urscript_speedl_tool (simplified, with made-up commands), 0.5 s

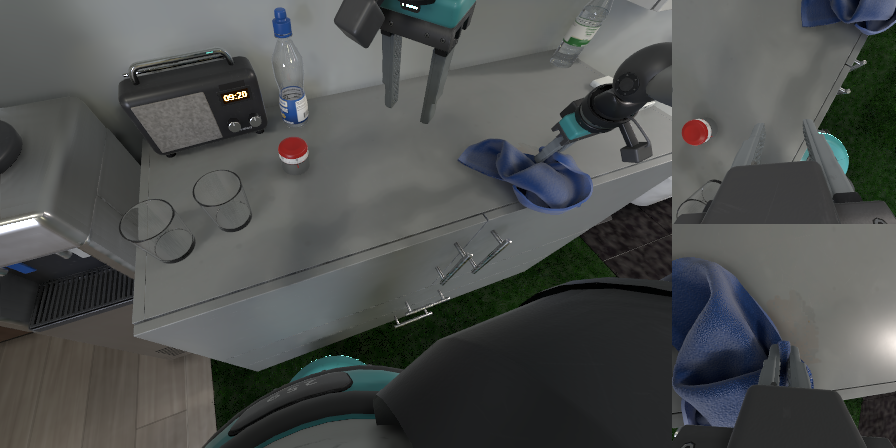R 445 404 427, 15 93 33, 95 -23 22, 7. L 94 208 314, 16 96 21, 78 0 -62, 42. Camera 1299, 0 84 54, 100 0 0

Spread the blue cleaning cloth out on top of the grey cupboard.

right: speedl(in_tool([0.006, 0.159, 0.043, 0.02, -0.01, 0.01]), a=5)
right: rq_move(236)
left: speedl(in_tool([0.000, 0.000, 0.000, 0.00, 0.00, 0.00]), a=5)
left: rq_move(121)
